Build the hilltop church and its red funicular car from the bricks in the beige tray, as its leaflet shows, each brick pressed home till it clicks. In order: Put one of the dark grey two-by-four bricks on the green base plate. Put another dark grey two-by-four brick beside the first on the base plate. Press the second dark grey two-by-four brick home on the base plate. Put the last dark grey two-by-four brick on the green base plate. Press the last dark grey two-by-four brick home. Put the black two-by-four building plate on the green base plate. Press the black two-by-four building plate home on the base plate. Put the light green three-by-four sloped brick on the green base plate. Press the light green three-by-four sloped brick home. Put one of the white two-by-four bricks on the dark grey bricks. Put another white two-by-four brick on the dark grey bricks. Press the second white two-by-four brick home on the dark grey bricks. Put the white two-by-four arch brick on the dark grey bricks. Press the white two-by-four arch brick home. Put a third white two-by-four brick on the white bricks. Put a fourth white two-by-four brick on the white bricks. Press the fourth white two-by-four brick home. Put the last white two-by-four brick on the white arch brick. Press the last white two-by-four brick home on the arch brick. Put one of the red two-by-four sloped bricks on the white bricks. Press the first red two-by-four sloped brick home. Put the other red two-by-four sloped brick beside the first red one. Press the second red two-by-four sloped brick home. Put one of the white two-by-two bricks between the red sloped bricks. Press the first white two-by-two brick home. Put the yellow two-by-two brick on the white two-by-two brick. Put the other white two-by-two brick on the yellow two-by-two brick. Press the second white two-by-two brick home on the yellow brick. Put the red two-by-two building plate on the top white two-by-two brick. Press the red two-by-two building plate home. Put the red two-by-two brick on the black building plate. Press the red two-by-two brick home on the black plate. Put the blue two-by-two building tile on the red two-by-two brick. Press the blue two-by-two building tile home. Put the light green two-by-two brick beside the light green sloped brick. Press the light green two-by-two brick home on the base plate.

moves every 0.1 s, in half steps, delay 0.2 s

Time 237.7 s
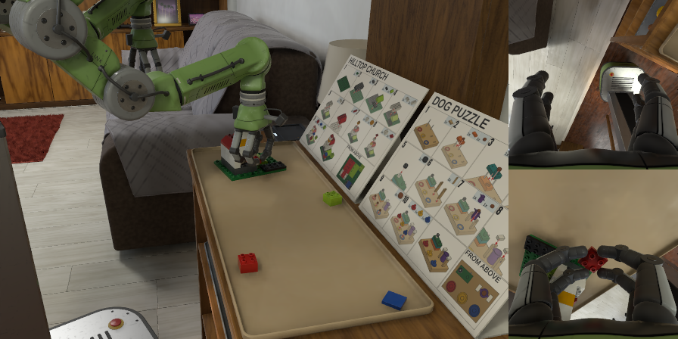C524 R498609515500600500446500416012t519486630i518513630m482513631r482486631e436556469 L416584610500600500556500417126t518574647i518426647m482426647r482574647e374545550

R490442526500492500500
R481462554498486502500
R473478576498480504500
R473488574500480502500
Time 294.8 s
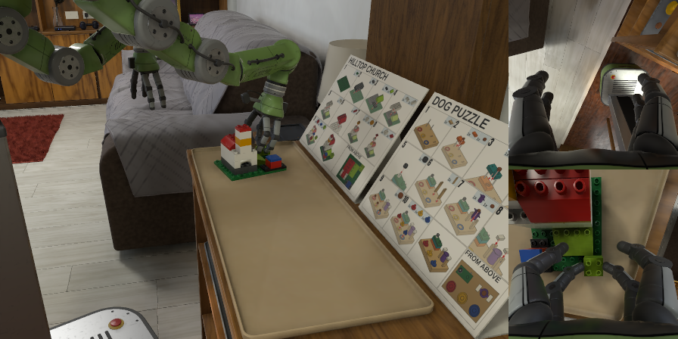C524 R501621561472595486457501591070t519457645i518543646m482521647r482479647e469551512 L416601611500600500556500417126t518574647i518426647m482426647r482574647e374562550

hold
hold
Rm500509500r500491500
hold
Rm500509500r500491500
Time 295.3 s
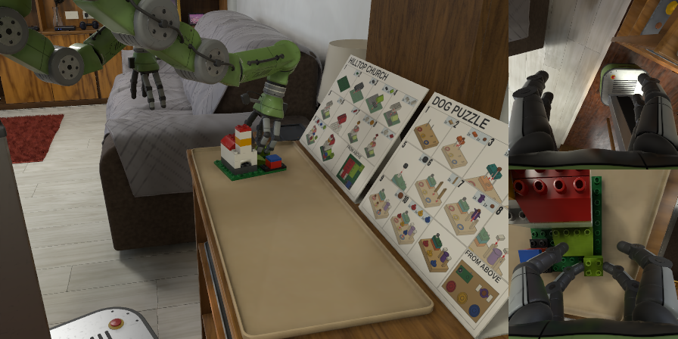C524 R501621561472595486458501591070t519457645i518543646m482521647r482478647e469551512 L416601610500600500556500417126t518574647i518426647m482426647r482574647e374562550

Rm500507500r500493500
Rm500503500r500497500
Rm500501500r500499500
Rm500499500r500501500
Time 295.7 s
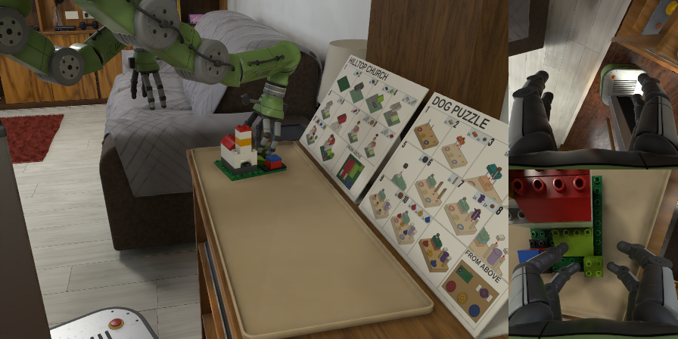C524 R501622561472595486458501591070t519457645i518543646m482532647r482468647e469551512 L416601611500600500556500417126t518574647i518426647m482426647r482574647e374562550

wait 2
R498486502502500496500
R494472506506500492500
R488466510508500482500
R482470516512500476500
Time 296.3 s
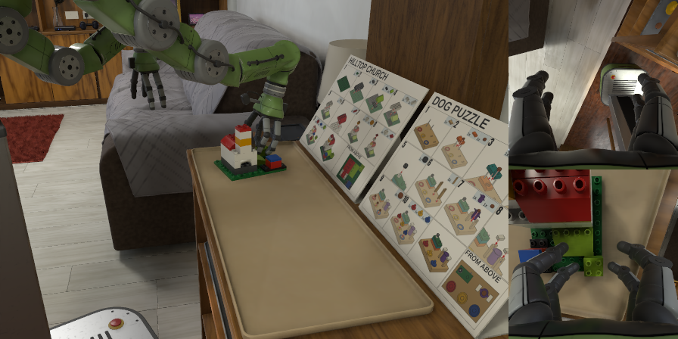C524 R501620562474596487458501591070t519457645i518543646m482531647r482469647e467554511 L416601611500600500556500417126t518574647i518426647m482426647r482574647e374562550

R480482518514500474500
R482496518514500474500
R488510512510500480500
R492518508506500488500
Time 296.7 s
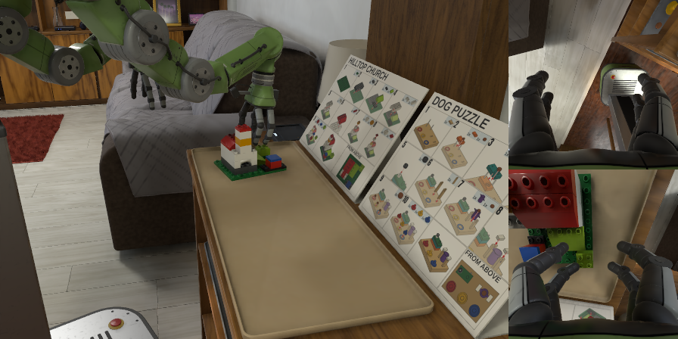C524 R498615566492600496458500591070t519457645i518543646m482531647r482469647e457564506 L416601610500600500556500417126t518574647i518426647m482426647r482574647e374562550

R496520502
R498516500
R500516498
R498516498
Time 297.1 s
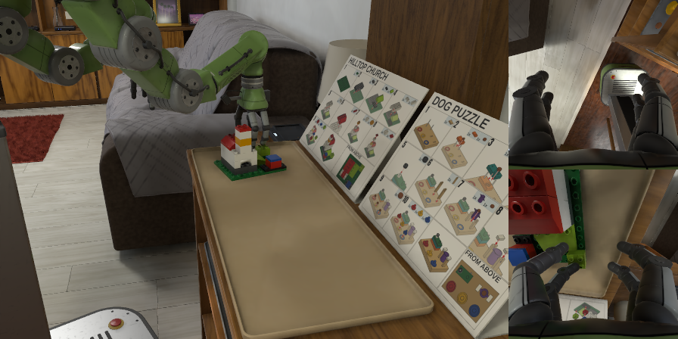C524 R497619568499600499458500591070t519457645i518543646m482531647r482469647e454566505 L416601611500600500556500417126t518574647i518426647m482426647r482574647e374562550

R496520496
R496520496r500498501
hold
R498514496r500500502
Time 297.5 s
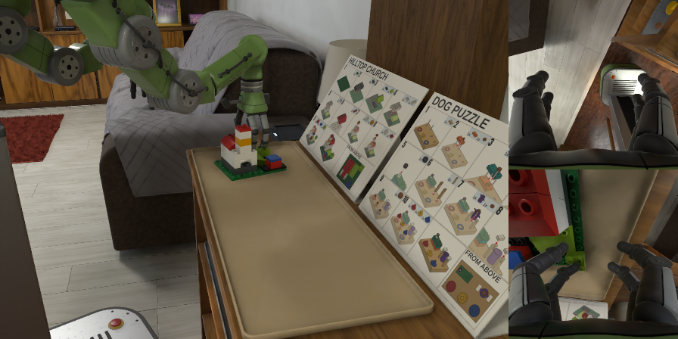C524 R497621568501600499458501591070t519457645i518543646m482531647r482468646e454566505 L416601610500600500556500417126t518574647i518426647m482426647r482574647e374562550

R498498494r500503503
R500482494r500505502
R502480496r500504502
Rr500501500
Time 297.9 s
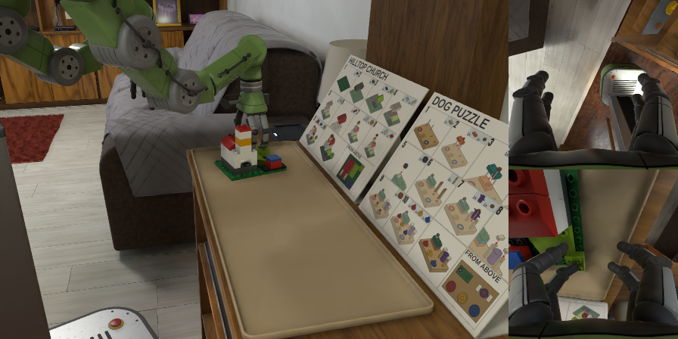C524 R497620568500600499458501591070t519457645i518543646m482531647r482469647e454566505 L416601611500600500556500417126t518574647i518426647m482426647r482574647e374562550

Rr500498499
R498498496
R498496496t500497501i500504501m500515500r500482499
R500486498t500493501i500508501m500519499r500479499
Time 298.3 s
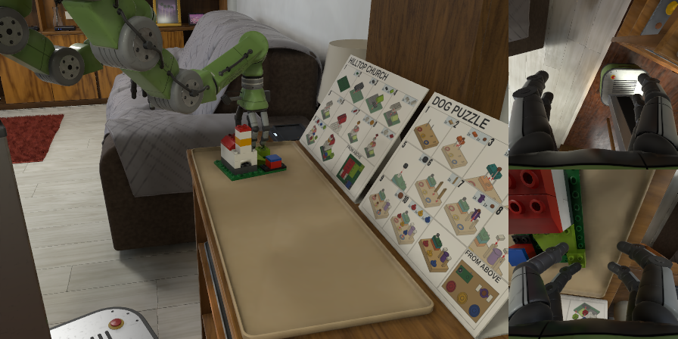C524 R497618568500600499458500591070t519457645i518543646m482531647r482471647e454566505 L416601610500600500556500417126t518574647i518426647m482426647r482574647e374562550

R498470498m500516499
R486444500500506500500
R472424500500512500500r500497500
R464430500500518500500
